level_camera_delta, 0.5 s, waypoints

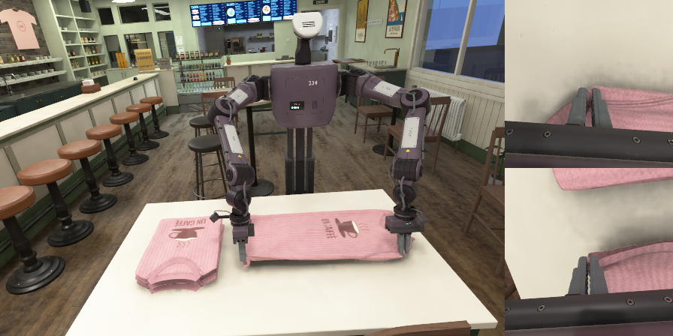R -78 679 759, 0 97 -24, -1 24 97, 3. L 477 707 782, 0 97 -23, -100 0 -1, 7. Base. Camera 752, -3 42 91, 100 7 0

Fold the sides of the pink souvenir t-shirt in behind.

R500541475499500500502 L501518487499500500501 B500500500
